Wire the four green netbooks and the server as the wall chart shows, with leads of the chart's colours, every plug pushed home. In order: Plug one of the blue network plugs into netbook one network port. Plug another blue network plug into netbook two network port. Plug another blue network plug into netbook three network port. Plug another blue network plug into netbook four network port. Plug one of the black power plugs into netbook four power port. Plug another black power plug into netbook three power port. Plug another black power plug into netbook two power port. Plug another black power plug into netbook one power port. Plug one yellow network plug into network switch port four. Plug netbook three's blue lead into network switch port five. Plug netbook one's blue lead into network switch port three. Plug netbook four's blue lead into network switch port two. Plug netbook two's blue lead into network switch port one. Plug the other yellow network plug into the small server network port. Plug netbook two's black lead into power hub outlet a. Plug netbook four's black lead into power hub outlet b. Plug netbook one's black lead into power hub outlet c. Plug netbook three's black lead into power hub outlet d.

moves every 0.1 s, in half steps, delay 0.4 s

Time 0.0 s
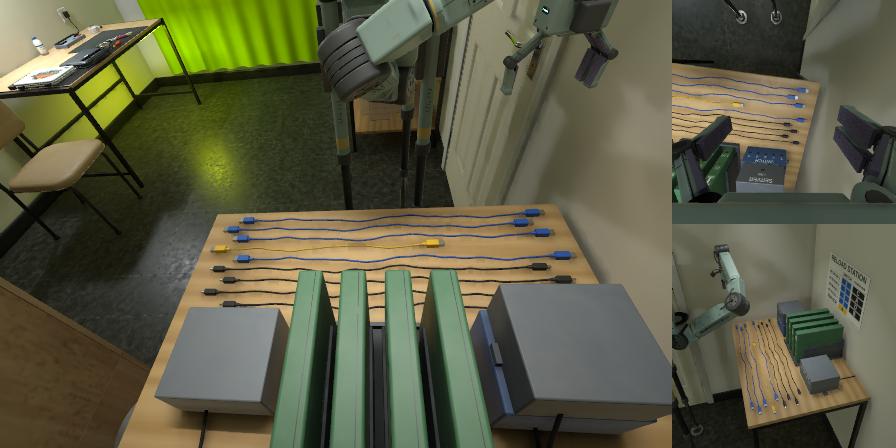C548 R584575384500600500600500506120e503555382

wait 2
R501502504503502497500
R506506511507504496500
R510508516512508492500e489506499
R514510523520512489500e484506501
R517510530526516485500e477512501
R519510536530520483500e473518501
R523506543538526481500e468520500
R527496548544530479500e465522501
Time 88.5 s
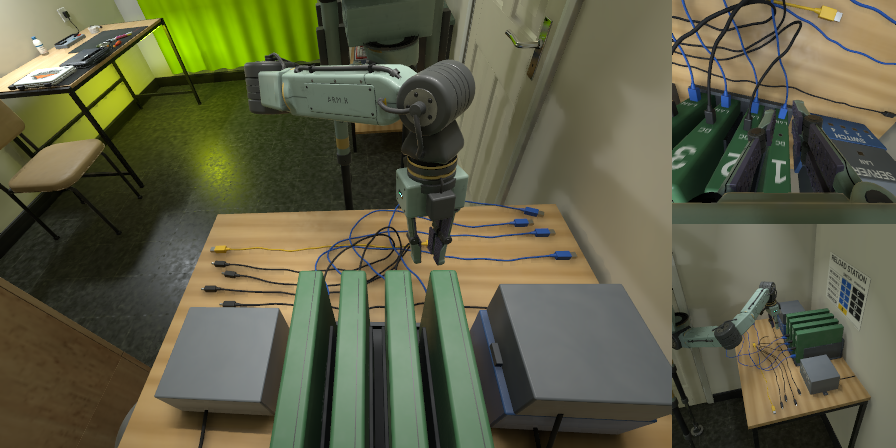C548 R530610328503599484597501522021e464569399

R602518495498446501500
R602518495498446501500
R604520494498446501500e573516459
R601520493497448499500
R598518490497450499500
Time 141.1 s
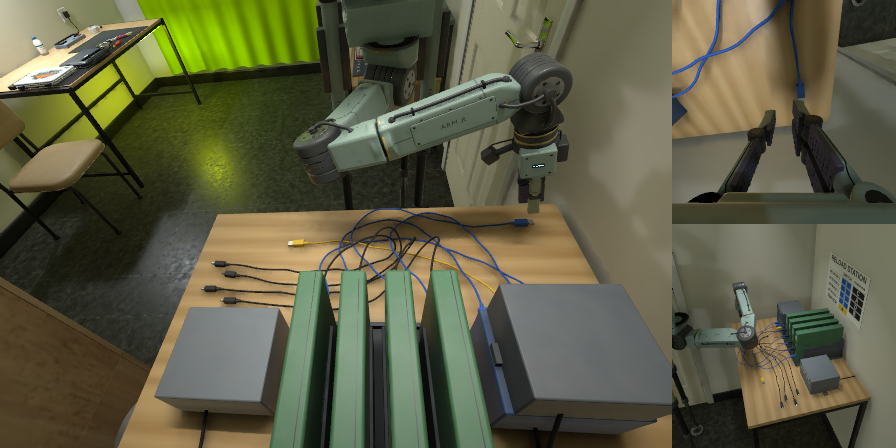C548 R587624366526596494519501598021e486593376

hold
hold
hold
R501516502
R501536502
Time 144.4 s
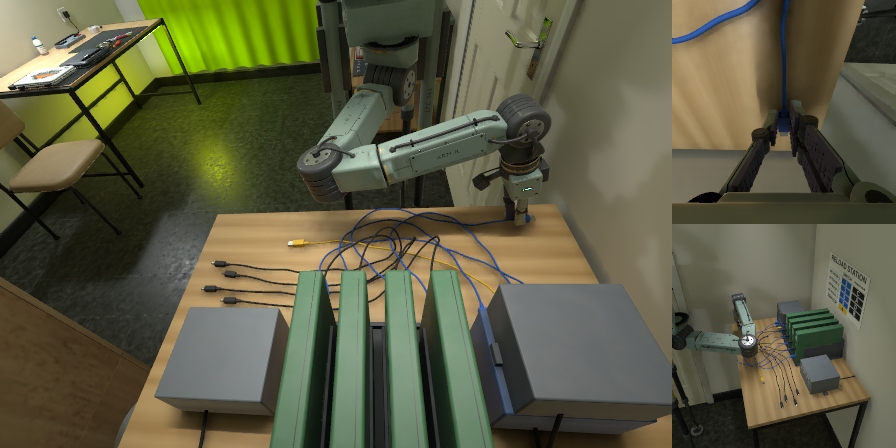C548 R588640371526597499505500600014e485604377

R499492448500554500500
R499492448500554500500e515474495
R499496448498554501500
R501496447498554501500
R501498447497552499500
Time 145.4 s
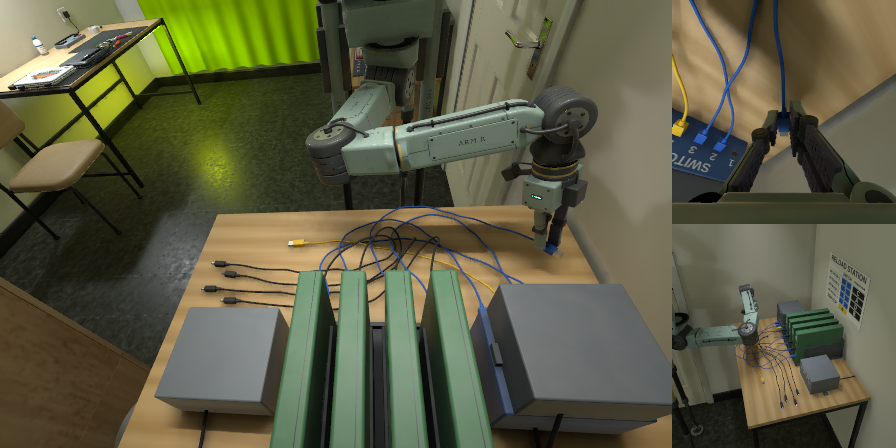C548 R588632345515597479583500556014e492592374

R498508450500544500500
R497512453498534501500
R497514461498520501500
R499514473
R500512481
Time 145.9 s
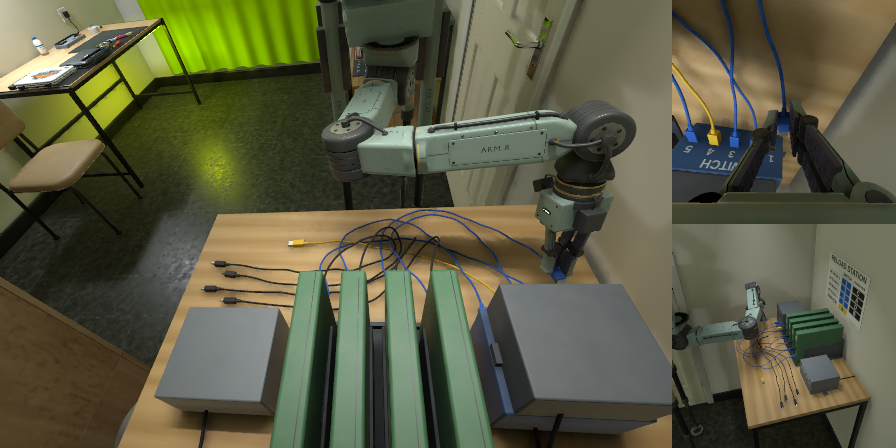C548 R588633331503597475599500511014e500588371

R501508489
R500504494
hold
hold
hold
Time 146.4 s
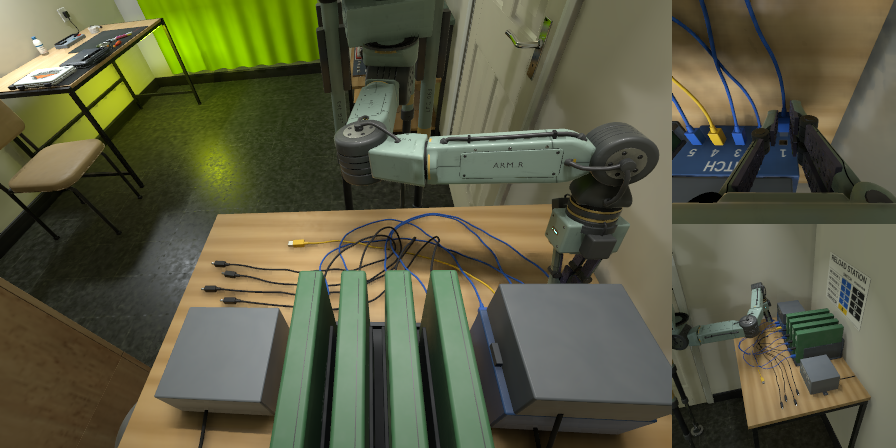C548 R587636322498597474600500494014e505590370

R499498498
R500498494
R499498490
R498500488
R498500488
R500500487
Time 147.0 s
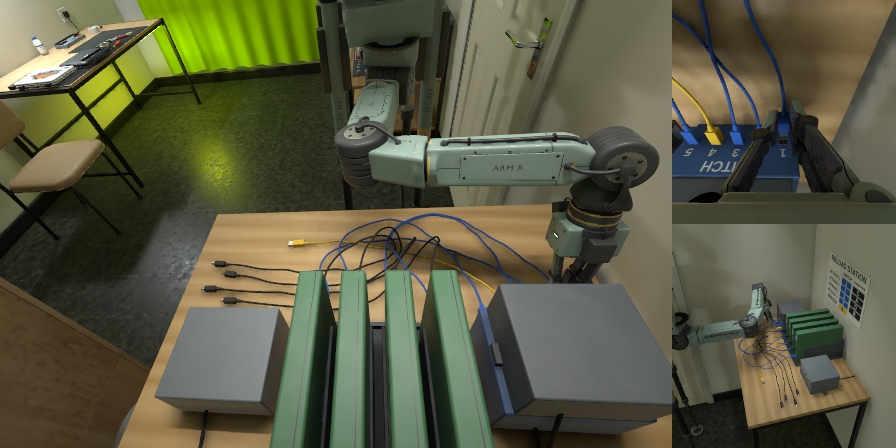C548 R587636321498597474600500495014e505590370

R501500489e504494499
R501500489e503490501
R499498490e502498499
R499500490499502498500e500502500
R500500487e502498499
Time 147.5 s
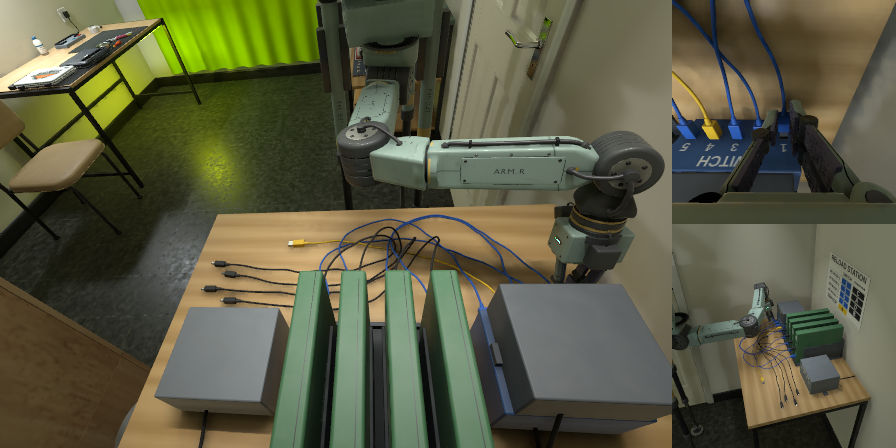C548 R587636318498597474600500495014e506590370

R500500487498500501500
R500500487
R499500485
R498502482
hold
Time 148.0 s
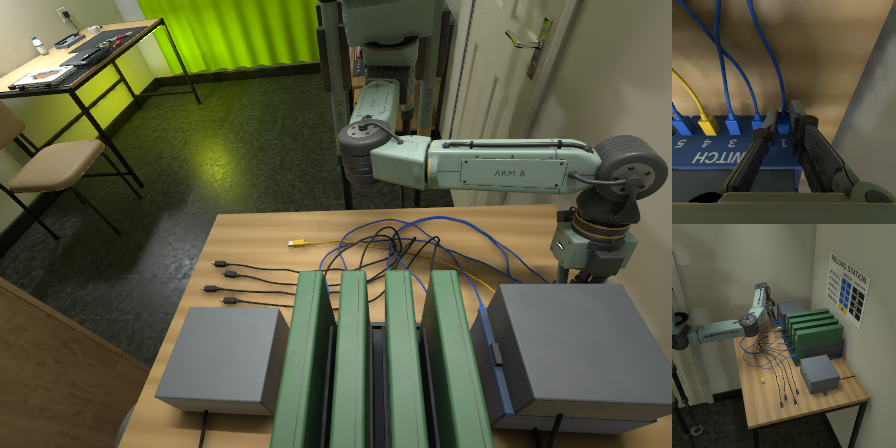C548 R586636315499597474600499494014e506590369

hold
R499502496
R500502500
R501500502
hold
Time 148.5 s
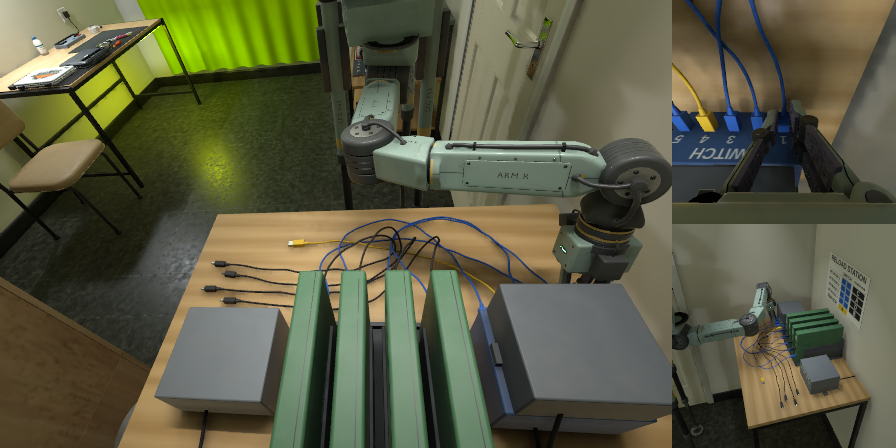C548 R586636314498597475600500494014e507590369

hold
hold
R500500500500500500510
R500500500500500500507
hold
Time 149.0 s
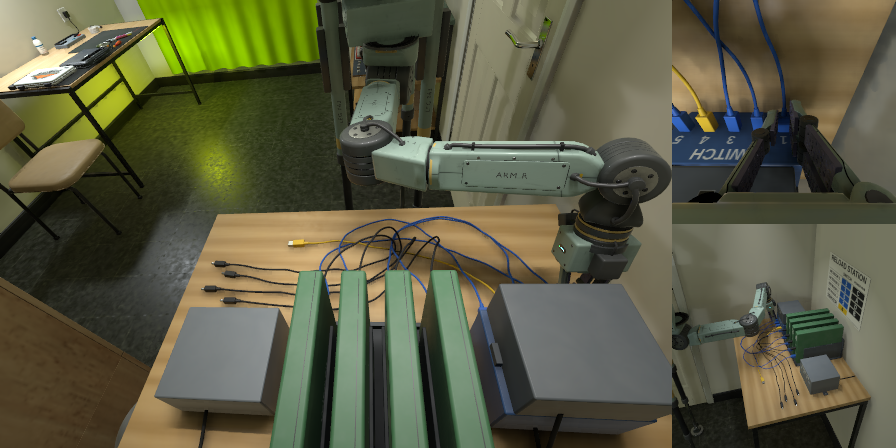C548 R586636314499597474600500494014e507590369

hold
R498498501
R499486504
R496470508500502500500
R482444521502508499500
R461422534502514499500e468460513
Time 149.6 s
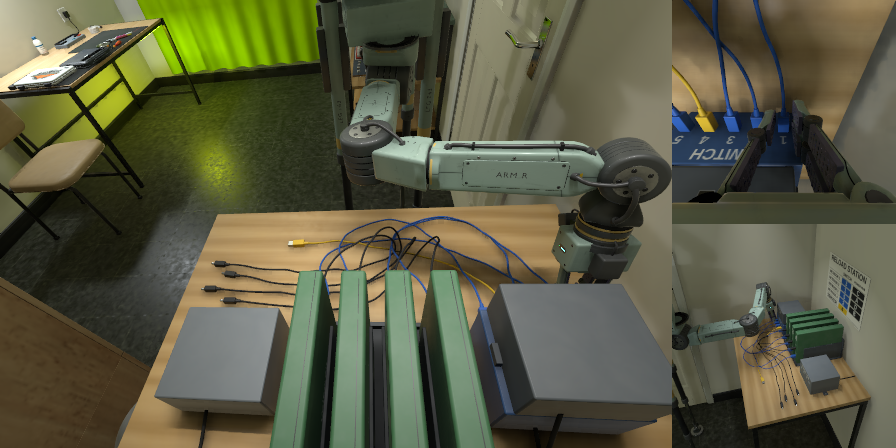C548 R586636314499597474600500494021e507590369

R439410544502520499500e451446523
R422416552502524499500e434426537
R409432554503528501500e424434545
R400450553504530501500e421458546
R391472552504532501500e415484548
